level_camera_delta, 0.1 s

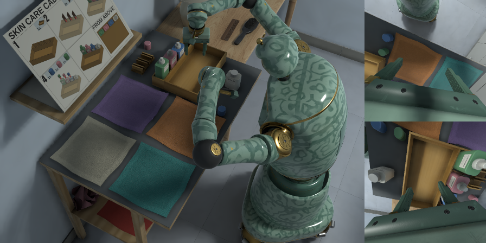R 67 1313 1384, -1 100 0, -100 -1 1, 64. L 110 1294 1017, 0 100 0, -31 0 -95, 110. Base. Camera 1481, 1 79 61, 100 -1 0

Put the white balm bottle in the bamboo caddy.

R524505494500484500500 L500500500500500500500 B500500500
